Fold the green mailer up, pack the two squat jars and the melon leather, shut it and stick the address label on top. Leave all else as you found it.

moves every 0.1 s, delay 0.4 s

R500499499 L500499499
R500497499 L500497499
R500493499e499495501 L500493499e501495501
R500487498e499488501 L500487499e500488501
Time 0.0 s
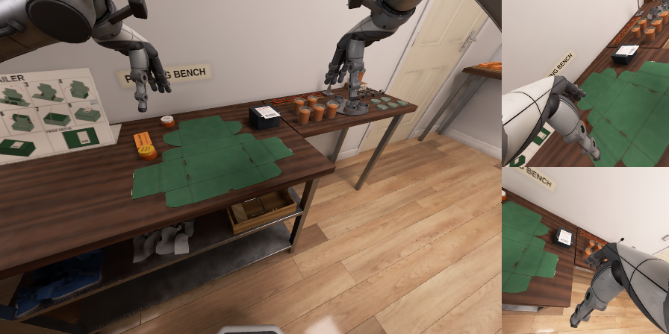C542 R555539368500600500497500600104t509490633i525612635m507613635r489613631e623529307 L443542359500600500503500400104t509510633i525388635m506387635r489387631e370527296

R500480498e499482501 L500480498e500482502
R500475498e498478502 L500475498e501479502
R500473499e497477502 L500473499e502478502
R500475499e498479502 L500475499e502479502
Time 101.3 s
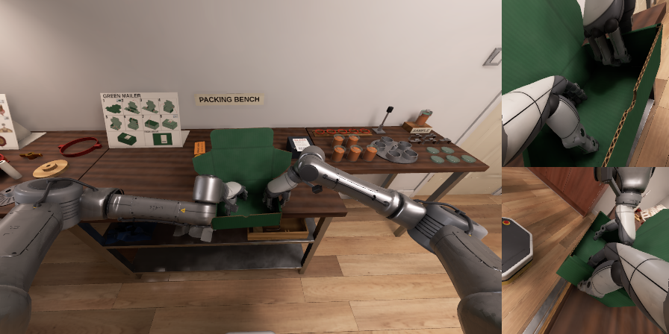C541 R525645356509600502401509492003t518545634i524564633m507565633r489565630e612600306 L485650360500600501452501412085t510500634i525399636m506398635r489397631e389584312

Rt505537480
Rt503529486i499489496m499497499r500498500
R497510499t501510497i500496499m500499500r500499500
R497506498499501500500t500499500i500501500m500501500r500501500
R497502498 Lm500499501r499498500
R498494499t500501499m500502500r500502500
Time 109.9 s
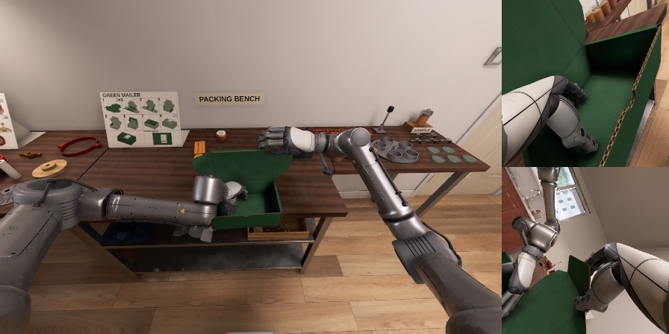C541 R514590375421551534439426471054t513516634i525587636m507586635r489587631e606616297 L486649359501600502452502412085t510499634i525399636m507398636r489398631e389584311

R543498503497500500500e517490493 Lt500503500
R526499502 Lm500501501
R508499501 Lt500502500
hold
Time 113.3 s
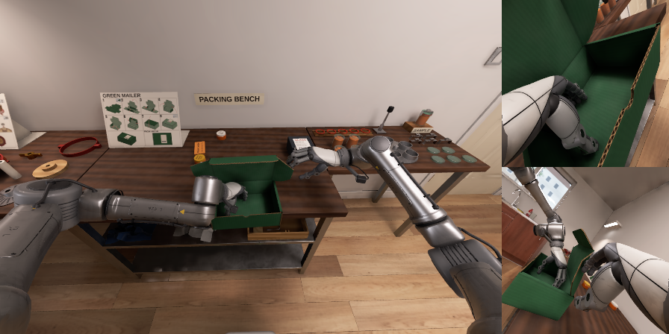C541 R540614370434574507426433507052t513516634i524584635m506586635r489587631e620610289 L485650359500600502452502412085t510499633i525399636m507398635r489397632e388584311

R472500496i501503500
R481500499i499500500
R495499500 Lt500502500m500502501
R515500502 Lr498495500
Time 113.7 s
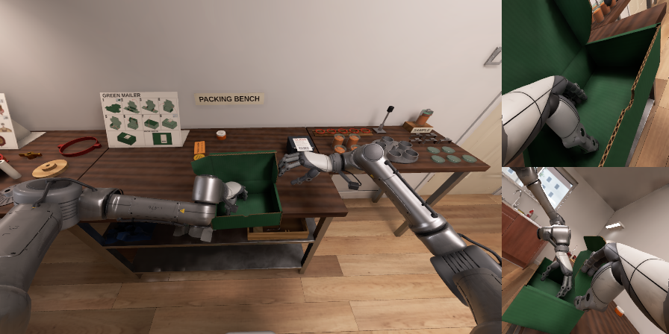C541 R531614364433574507426433507053t513516634i525585635m506585635r489587631e621612286 L485649359500600502452501412085t510499634i525399636m507398635r489398632e388584311

R531500505
R536500511
R536500516 Lt500502499
R536500515
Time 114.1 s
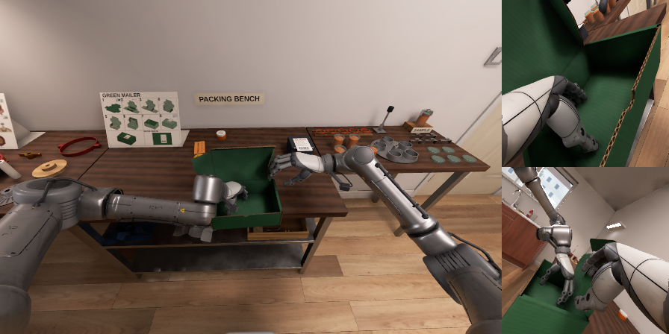C541 R526614363433574507426433507053t513516634i525586635m506585635r489586631e619614287 L486649359500600501452501412085t510499634i525399636m507398635r488399631e389584311

R535499511e508488503 Lr499496500
R522499505
hold
R500500500
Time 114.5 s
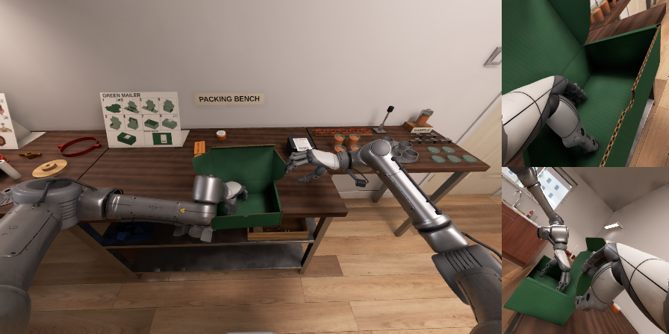C541 R541614368433574507426433507054t513516634i525586635m507586635r489586631e621611286 L486649359500600501452501412085t510500634i525399636m507398635r488398631e388584311

hold
R499500500499501499500t500498500i500501500m500502500r500502500 L496512500
R498501497498505494500t499495500i500505500m500505500r500505500 L496511508499500500500t500501501r500497499
R497502494497509489500t499491500i500508500m500508500r500508500 L496510518
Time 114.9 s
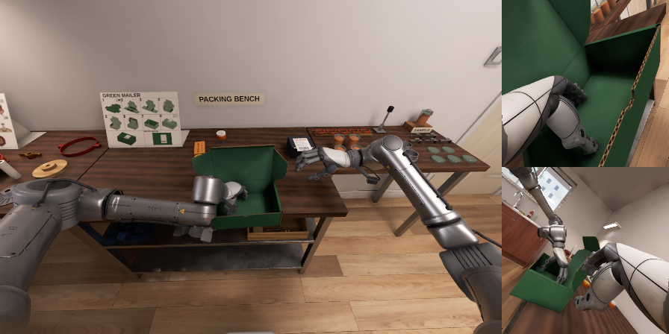C541 R549614370433574507426433507054t513516634i525586635m507586635r489586631e624609286 L485650359500600502452502412085t510500633i525399636m507398635r488397632e388584311

R497502493496511486500t498489500i500511500m500510500r500510500 L495510529499501500500t500499501
R497503493496512486500t498489499i500511500m500511500r500511500 L495510535t500498501m499498501r499493499e509494508
R497503493496512486500i500508500m500508500r500508500 L495510538499501499500t500497500e511492510
R497503492496512487500 L495510537499502499500t501496500m498497501r498492498e512494509
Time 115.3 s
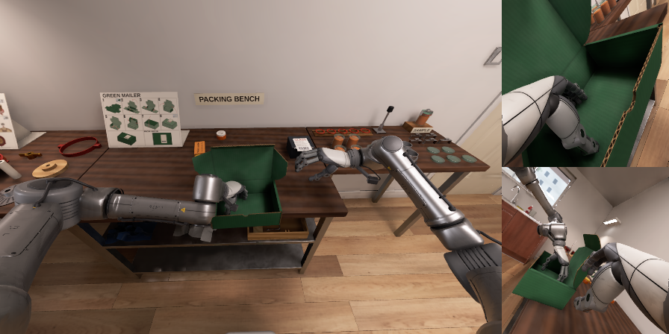C541 R549614370438578508423437512059t512513634i525589635m507589635r489590631e625607286 L485650361500600502452502413086t510502633i525399636m507400635r489400632e389584312

R496503493497512487500t500498500 L495510532m498496501r498491498
R496503494497511487500 L496509526499501500500m498496501
R497501496498507492500 L496509516t501495501m499496501r499491498
Lm499496502r499491499
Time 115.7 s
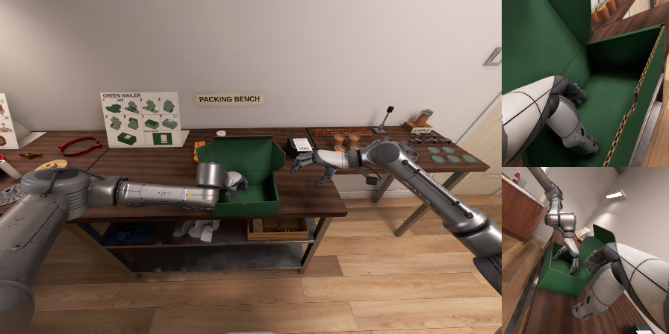C541 R549616367457590512415456529083t511502634i525601636m507601635r488602632e633600282 L485650376500600502450502414086t510502634i525399636m507401635r489400632e392580316

hold
Lm499496502r499491499
Lt501496501m499496501
hold
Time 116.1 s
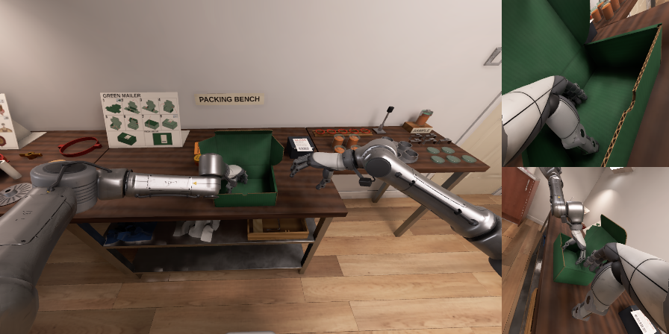C541 R549618364472595513414469542085t510500634i525602636m507601635r488602632e637594281 L485650384500600501448501415086t510501633i525399636m506399635r489399631e396578318

Lm499495501e500523493
Le500541486
Le503549482
Lr499494498e507549481
L498510500e512549480
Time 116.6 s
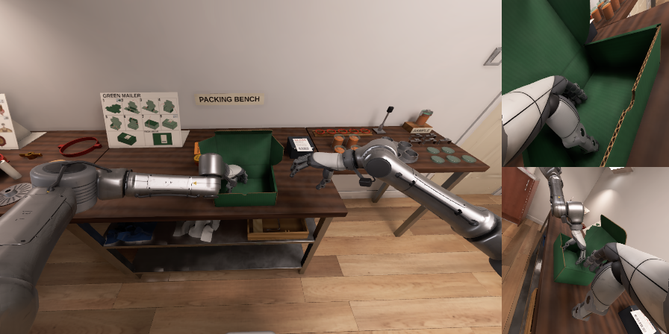C541 R549617364472595513414469542085t510500634i525602636m507601635r488602632e637594281 L485650384500600501448501415085t510500634i525399636m506399635r489397632e396577319

Lr499495498e516549479
Lm500496501e520548478
Le525547477
Le528544477
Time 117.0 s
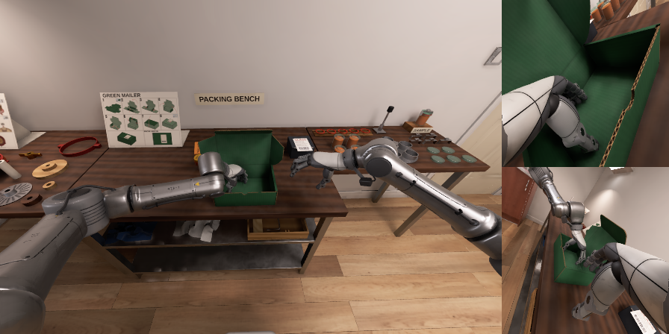C541 R549617364472595513414469541085t510500634i525602636m507601635r488602632e637594281 L485649384500600501448501415085t510499634i525399636m506398635r489396631e397593313

L497510500t500497500r498495499e521530483
Le510515491
R499500500 Lr498495500
Lm500496501
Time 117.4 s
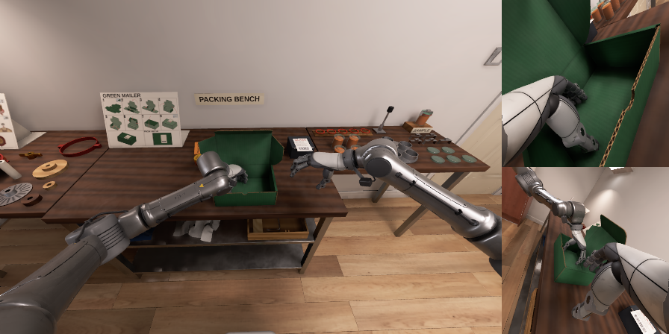C541 R549617364472595513414469541085t510500634i525602636m507601635r488602632e637594281 L485650384500600501448501415085t510499634i525399636m506398635r489397631e405612305

Lt500498500
L496508498r498497500
L492499492499497499500
L488487486499495499500
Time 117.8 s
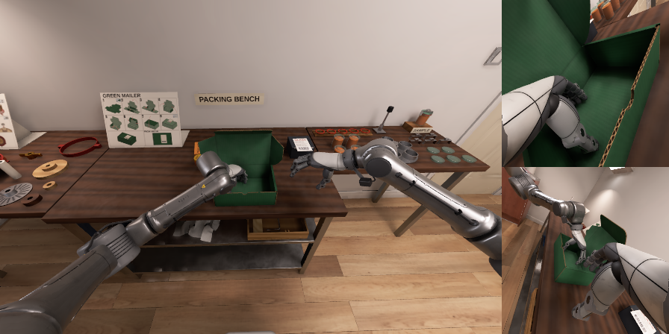C541 R549617364472595513414469541085t510500634i525602636m507601635r488602632e637594281 L484650384500600501448501415085t510499634i525399636m506398635r489396631e410619301

L488471486501498499500t500501500m500501501r500502500
L492457488502502499500t500502500m500503500r501504500
L494450491502505499500m500504499r502504500
L492452493502507498500t500502500
L480465491502510498500
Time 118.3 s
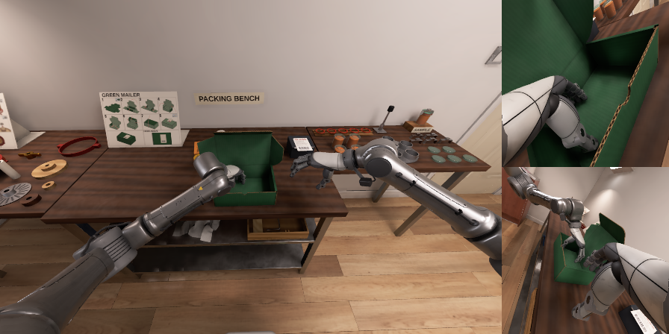C542 R549618364472595513414469542085t510500634i525602636m507601635r488602632e637594279 L481646379501600501451501413085t511497634i525399636m506394636r487393631e406619298

R495500500500502499500 L467480486503514497500
R481501501497508496500 L456492481503516497500
R467501502495513492500 L453500480503516496500
R460502503494516491500 L459511483503513497500
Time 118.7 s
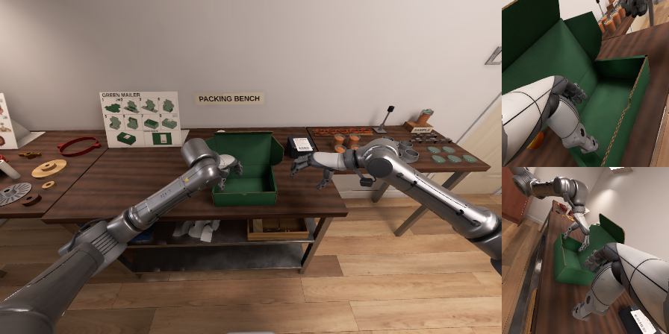C542 R549617364472595513414469542085t510500634i525602636m507601635r488602632e637594280 L479629377503600504446505416085t510499634i525399636m506398635r489397631e402613301

R460502504494516491500 L470518488502510498500
R461503506494516492500 L485518493
R461504509495516492500 L496515497500502499500
R460507515496515494500 L500513499
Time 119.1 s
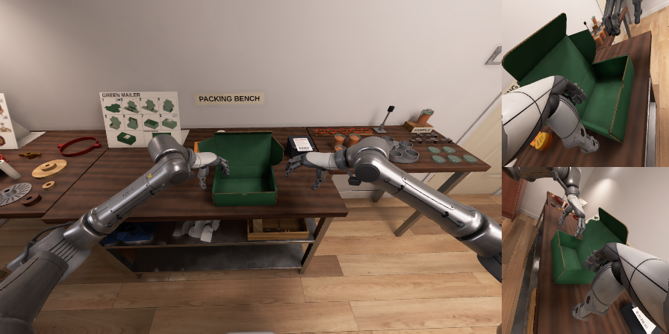C542 R542618364479597512418476551085t510500634i525602636m507601635r488602632e633596285 L464625371508599508430511430085t510500634i525399636m506398635r489397631e384609291

R458510522497513496500 L499514499
R458514526497512497500 L499512500
R462518524497511497500 L499507500m500503501
R475529517498508498500 L498496500m499504501r499502501
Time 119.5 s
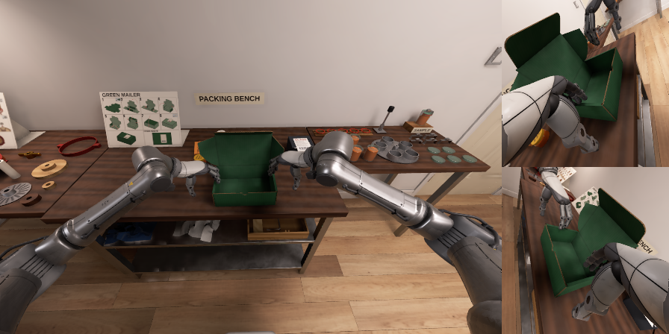C542 R527620367493600506430491571085t510500634i525602636m507602635r488602632e617601300 L456631368511599510424515437086t510500634i525399636m506398635r489397631e378610282

R489540509 L494484500m499505501
R498546503 L480476503499503500500m499505501
R501545500 L465473504501508497500m500501500
R501535500 L454475506502510496500m500499500
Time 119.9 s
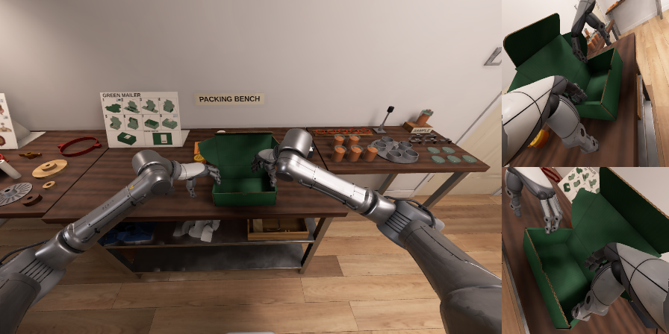C541 R510625377499600501444499583085t510500634i525602636m507602635r488602632e596605313 L456633368513598512424517437087t510500634i525399636m507395635r489396630e378611281

R500525501 L451477510503510495500e482478494
R501517501 L457481519505510492500
R502513501 L465486528505510489500
R503511500 L474489537506509489500
